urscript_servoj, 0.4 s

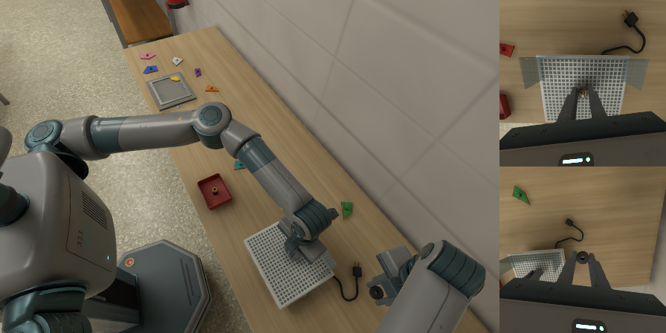R joints 106 39 -101 65 102 -94 -150, 734 -375 227, 0 0 -100, -9 -100 0, 29. L joints 97 -12 -99 63 -79 83 -89, 612 -195 118, 0 0 -100, 30 -95 0, 24. Torso joints 670. Base. Camera 407 -345 902, 20 52 -83, 94 -35 1
servoj([1.8549, 0.6831, -1.7703, 1.1338, 1.7739, -1.6422, -2.6191]) # right
rq_move(198) # right
servoj([1.6954, -0.2067, -1.7343, 1.0957, -1.3775, 1.4564, -1.5575]) # left
rq_move(207) # left
set_torso([0.670])
set_base([0.000, 0.000, 0.0000])

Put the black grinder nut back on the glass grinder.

rq_move(254) # right
servoj([1.6956, -0.2063, -1.7348, 1.0958, -1.3772, 1.4574, -1.5575]) # left
rq_move(171) # left
set_base([0.000, 0.000, 0.0002])
